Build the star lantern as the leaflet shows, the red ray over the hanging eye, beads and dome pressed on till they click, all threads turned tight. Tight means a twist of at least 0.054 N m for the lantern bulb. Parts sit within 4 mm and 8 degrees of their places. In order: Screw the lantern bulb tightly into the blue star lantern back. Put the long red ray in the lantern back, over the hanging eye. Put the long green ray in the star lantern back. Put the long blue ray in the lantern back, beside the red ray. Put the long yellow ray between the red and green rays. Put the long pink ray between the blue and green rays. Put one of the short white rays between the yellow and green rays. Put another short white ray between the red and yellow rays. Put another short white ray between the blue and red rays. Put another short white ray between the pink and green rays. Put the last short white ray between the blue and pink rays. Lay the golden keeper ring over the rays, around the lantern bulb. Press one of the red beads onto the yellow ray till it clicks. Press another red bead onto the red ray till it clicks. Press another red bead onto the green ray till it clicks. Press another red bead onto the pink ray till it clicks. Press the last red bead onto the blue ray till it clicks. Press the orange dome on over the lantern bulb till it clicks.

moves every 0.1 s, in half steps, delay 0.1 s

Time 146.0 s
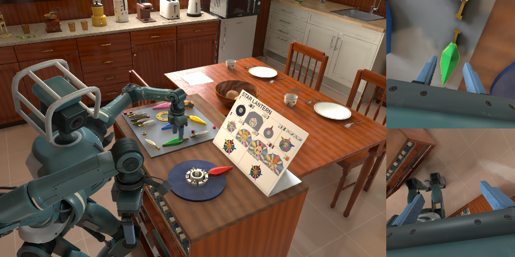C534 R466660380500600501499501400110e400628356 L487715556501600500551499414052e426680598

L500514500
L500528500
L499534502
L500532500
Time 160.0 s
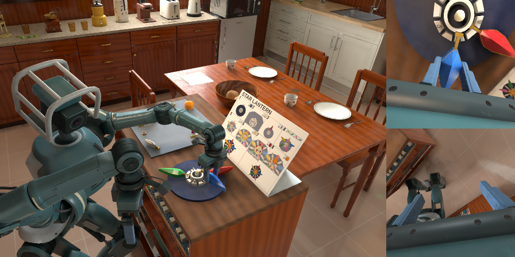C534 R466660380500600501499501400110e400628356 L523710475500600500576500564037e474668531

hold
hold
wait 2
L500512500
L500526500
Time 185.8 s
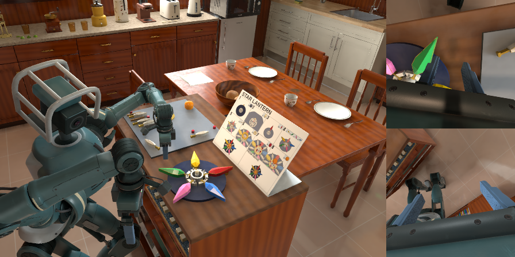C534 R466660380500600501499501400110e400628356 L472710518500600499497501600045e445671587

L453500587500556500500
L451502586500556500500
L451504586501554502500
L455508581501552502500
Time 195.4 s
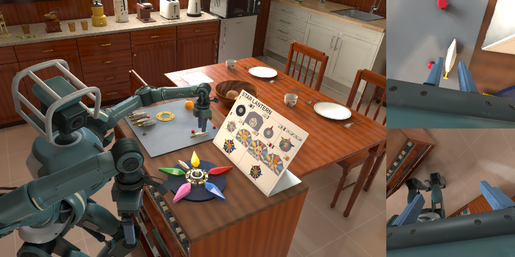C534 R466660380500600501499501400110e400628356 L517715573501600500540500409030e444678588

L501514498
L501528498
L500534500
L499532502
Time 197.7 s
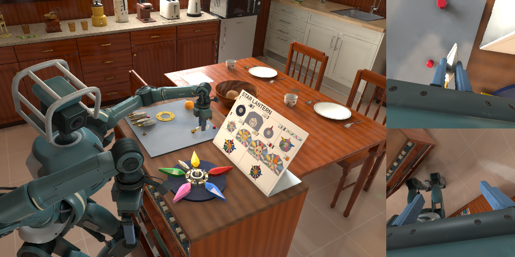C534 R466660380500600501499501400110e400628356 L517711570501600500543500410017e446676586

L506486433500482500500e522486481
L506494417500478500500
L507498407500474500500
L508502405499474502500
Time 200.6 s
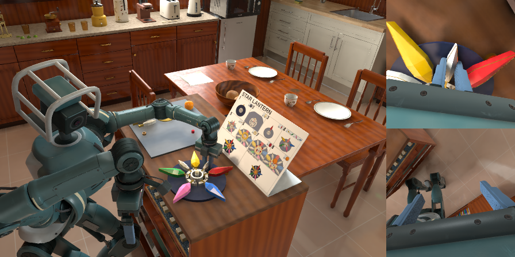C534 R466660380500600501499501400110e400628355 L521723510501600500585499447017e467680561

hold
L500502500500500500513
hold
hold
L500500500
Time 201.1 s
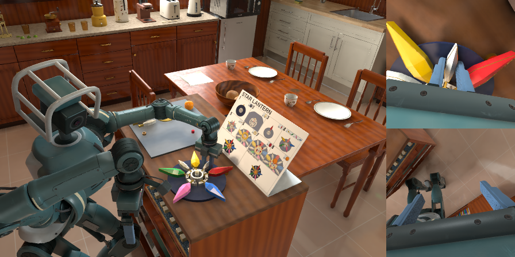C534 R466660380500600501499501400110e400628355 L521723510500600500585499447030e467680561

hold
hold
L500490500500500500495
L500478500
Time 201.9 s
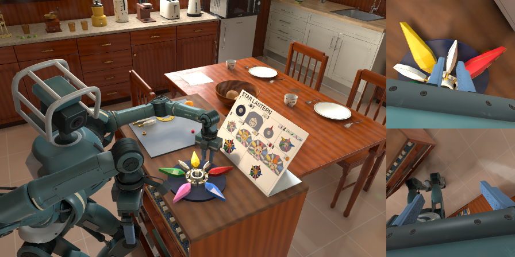C534 R466660380500600501499501400110e400628355 L520713512501600500585500447025e466675562

L459478543500508500500e465474553
L447492558500510500500e452482568
L438498566500510500500
L433500569499510502500
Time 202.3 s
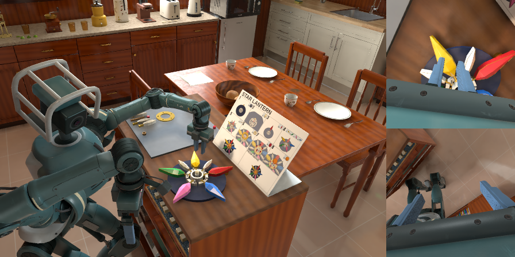C534 R466660380500600501499501400110e400628355 L509710524501600500581499441025e457672576

L430500572499512502500
L430502574499512502500
L430502574499512502500
L430500572499512502500
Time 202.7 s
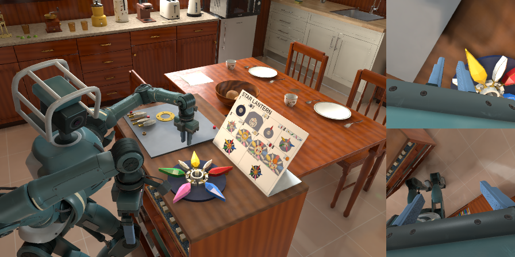C534 R466660380500600501499501400110e400628355 L493710540501600500575499434025e440675590

L430500572502512501500
L430500572502512501500
L432500573499510502500
L432500573499510502500
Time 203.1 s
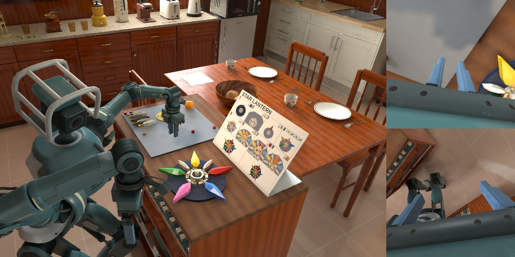C534 R466660380500600501499501400110e400628355 L478710556501600500569499428025e420678600

L430500572499512502500
L430500572499512502500
L430500572502512501500
L432498573502512501500
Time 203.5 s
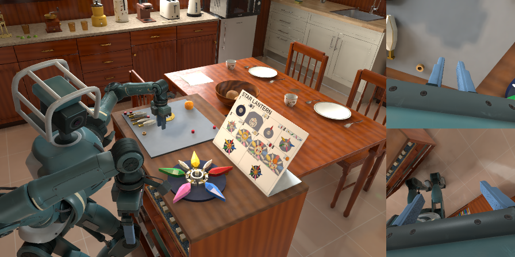C534 R466660380500600501499501400110e400628355 L462710572502600500562499422025e398681603

L432500573499512502500
L430502572499510502500
Re499500502 L433504571500510500500e408496481
L436508567500512500500e408476473
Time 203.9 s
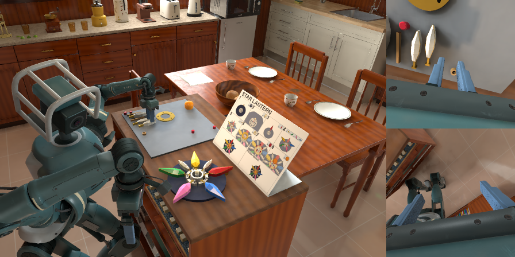C534 R466660380500600501499501400110e400628356 L447710588502600500555499417025e377683600

L445514555502510501500e425466471
L457520544502508501500e439466473
L471520531e460480481
L485516519500502500500
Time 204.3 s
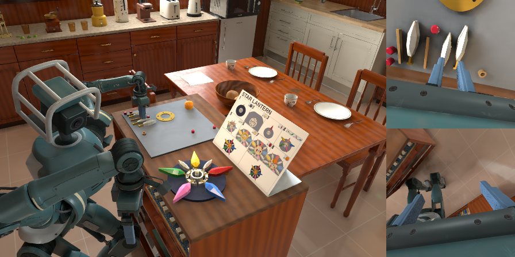C534 R466659380500600501499501400110e400628356 L437714599501600500550500413025e363676594

L494510507
hold
hold
L500512500
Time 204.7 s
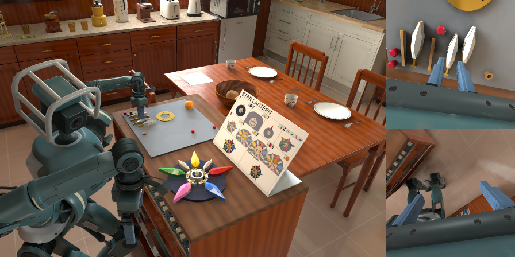C534 R466660380500600501499501400110e400628356 L436715600501600500550500413025e362676594

L500526500
L498534499
L500532500
L500522500
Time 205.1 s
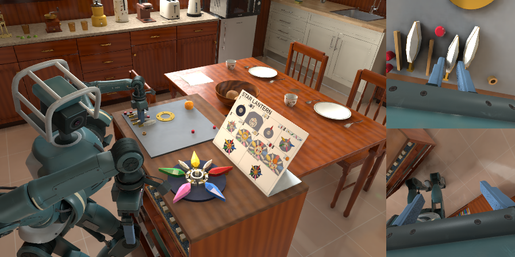C534 R466660380500600501499501400110e400628356 L436722599501600500549500413025e361676593

L500514500
hold
hold
hold
L500500500500500500475
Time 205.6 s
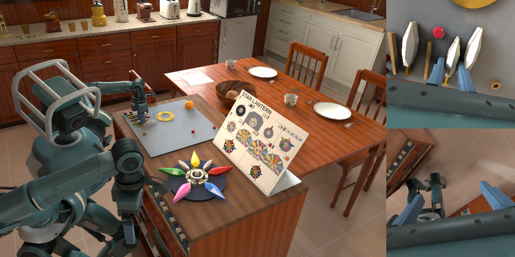C534 R466660380500600501499501400110e400628356 L436724599501600500550500413025e361676593

hold
hold
hold
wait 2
L500488500
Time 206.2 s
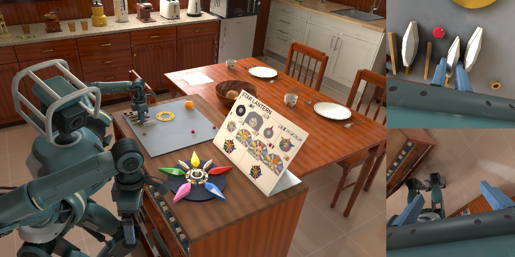C534 R466660380500600501499501400110e400628356 L436724599501600500550500413017e361676593

L500474500
L502456499
L505442495
L515446481500504500500e523480508
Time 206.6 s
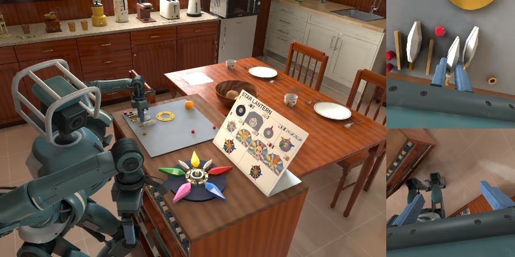C534 R466660380500600501499501400110e400628356 L436716599501600500550500413017e362675594

L528458466500508500500e530470510
L542476447500510500500e543478516
L554492432500512500500
L562500424500514500500
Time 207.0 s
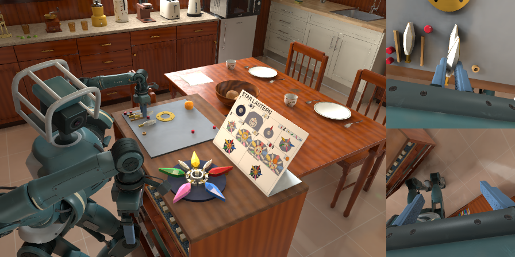C534 R466660380500600501499501400110e400628356 L444708590501600501544500410017e373671598

L567502421500516500500
L568502419498516499500
L566500417498516499500
L566500417500516500500
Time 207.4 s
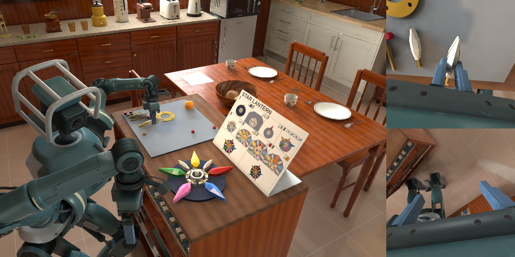C534 R466660380500600501499501400110e400628356 L458709572501600500533500406017e397678603

L568500417500516500500e631540490
L568500417501516498500e624532478
L566502417501516498500e615516467
L566500417500516500500e604496462
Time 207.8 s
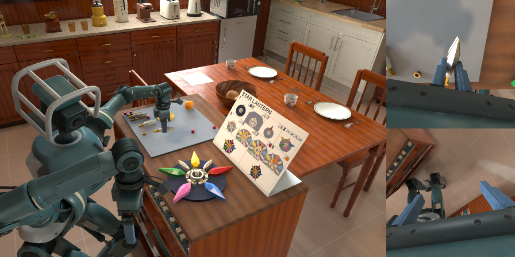C534 R466660380500600501499501400110e400628356 L473709553501600500521500402017e425685598

L568500417498516499500e592480459
Re499500502 L566500419499516498500e581470454
L566500419499516498500e571460451
L568500417498516499500e569456444
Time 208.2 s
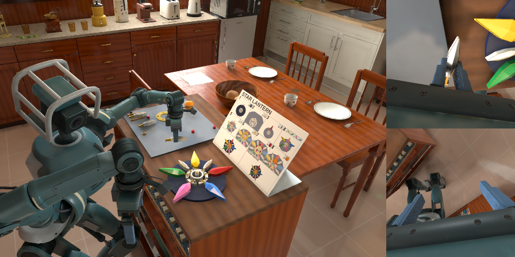C534 R466660380500600501499501400110e400628356 L488708535501600500509500400017e445679588

L568500419500516500500e567458436
L568500419501516498500
L566500417499516498500
L566502417498516499500
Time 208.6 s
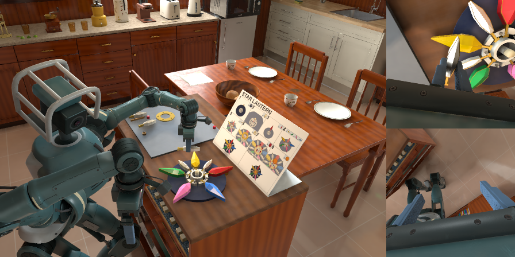C534 R466660380500600501499501400110e400628356 L504708517501600501497501400017e460672571

L568502419498516499500
L568502419499516498500
L565504421499516498500
L556506430498514499500
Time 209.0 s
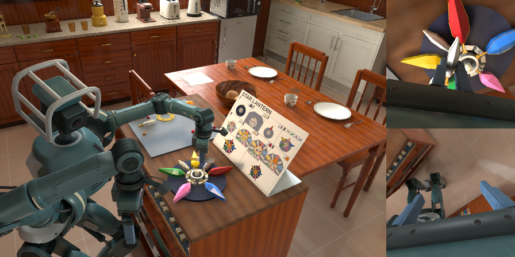C534 R466660380500600501499501400110e400628356 L518708498501600500485500401017e471671551

L546508444498512499500
L533512463499508498500
L520512479500504500500
L510508492500502500500
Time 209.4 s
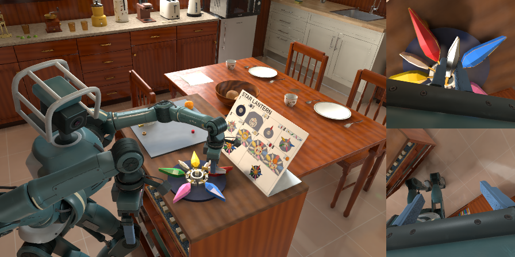C534 R466660380500600501499501400110e400628356 L527710487501600500477500403017e474671538

L502502499
hold
L500500500
L500502500
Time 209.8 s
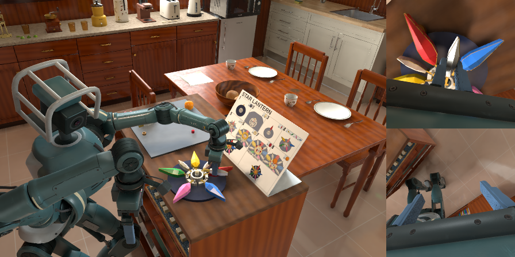C534 R466660380500600501499501400110e400628356 L528711487501600500477500403017e474671538

L500512500
L502524501499502502500
L502534501
L500538500
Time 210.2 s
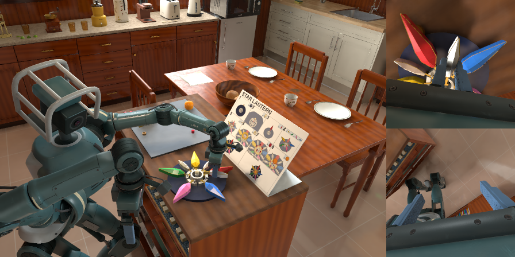C534 R466660380500600501499501400110e400628356 L528716487500600500476500403017e474674538

L500530500
L500522500
L500518500
L500518500
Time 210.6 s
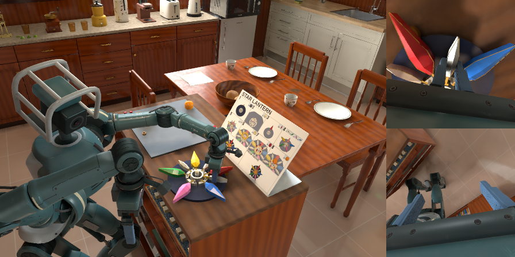C534 R466660380500600501499501400110e400628356 L528721487500600500476500403017e475676539

L500514500498500499500
L500508500
hold
hold
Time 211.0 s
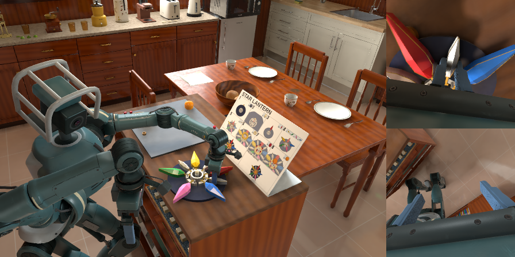C534 R466660380500600501499501400110e400628356 L528723487501600499476499403017e475678540

L500502500500500500513
hold
hold
hold
hold
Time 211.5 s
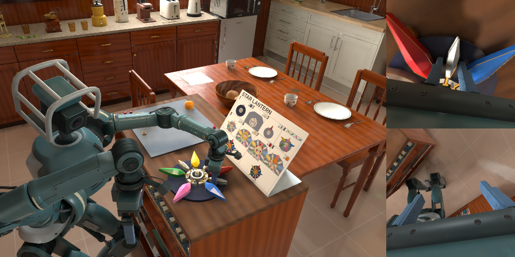C534 R466660380500600501499501400110e400628356 L528723487501600499476499403030e475678540

L500500500
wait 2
L500490500
L500478500
L498458501501498498500
L495446505
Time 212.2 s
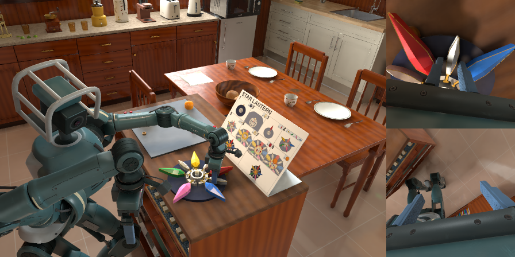C534 R466660380500600501499501400110e400628356 L528718487501600499476500403030e474675540

L487450517500496500500
L476462533502494501500
L465478553500490500500
L453494564499486502500
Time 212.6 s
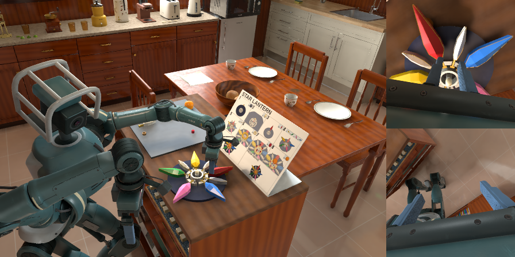C534 R466660380500600501499501400110e400628356 L523710494502600500481500402030e472671548

L446500574499484502500
L441500579500482500500
L440500583500482500500
L440502583501482502500
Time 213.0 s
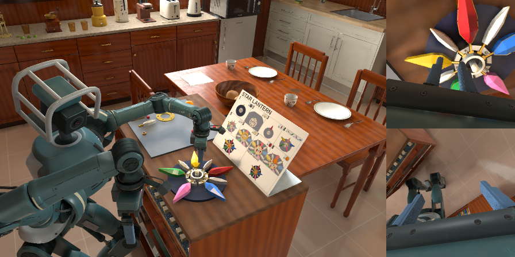C534 R466660380500600501499501400110e400628356 L510709511502600500494500400030e463673568

L440502581501482502500e441504577
L440500581499484502500e434502575
L440500583499484502500
L440500583499482502500
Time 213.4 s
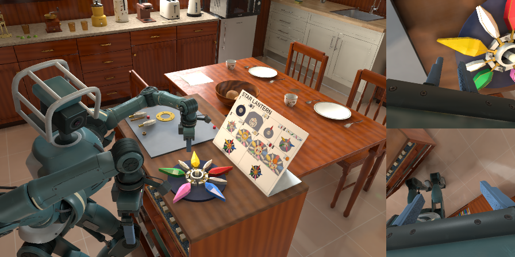C534 R466660380500600501499501400110e400628356 L497710529502600500507500400030e448675584

L440500583499482502500
L440500581501482502500
L440500581502484501500
L440500581500484500500
